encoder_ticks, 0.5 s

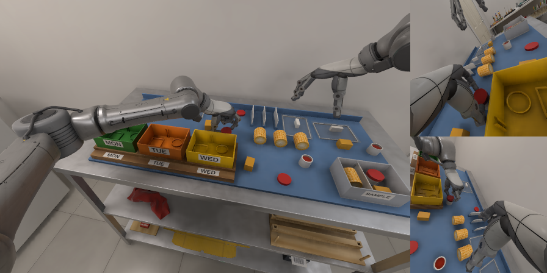R joints 57 86 -35 122 93 -67 18, 589 -327 214, 0 0 -100, 82 57 0, 104, tips 9 -10 133, 25 112 135, 6 113 135, -11 113 131. L joints 72 36 -66 100 76 -45 6, 654 -83 58, 5 -18 -98, -30 93 -19, 23, tips 15 -23 122, 17 -76 123, 6 -47 73, -11 -45 65. Torso joints 640. Base. Head 0 42. Camera 140 -2 495, 74 0 -67, 0 -100 0
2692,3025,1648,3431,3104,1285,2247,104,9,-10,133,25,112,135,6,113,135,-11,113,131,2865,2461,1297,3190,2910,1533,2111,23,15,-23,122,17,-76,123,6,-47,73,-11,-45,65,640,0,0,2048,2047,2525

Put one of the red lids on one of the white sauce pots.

2692,3026,1648,3431,3105,1285,2246,104,9,-10,133,25,112,135,7,113,135,-11,113,131,2801,2473,1320,3209,2876,1619,2091,7,15,-26,122,17,-73,123,7,-47,72,-11,-45,64,640,0,0,2048,2047,2525
